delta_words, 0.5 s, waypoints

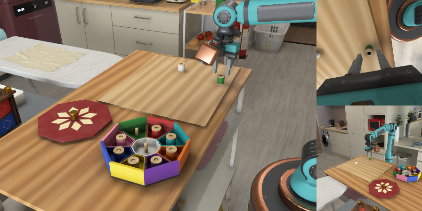R 239 518 1113, 0 100 0, 84 0 -54, 43. Base. Camera 579, -1 52 86, 100 2 0

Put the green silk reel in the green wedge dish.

R down 13 tipaway 0 B500500500
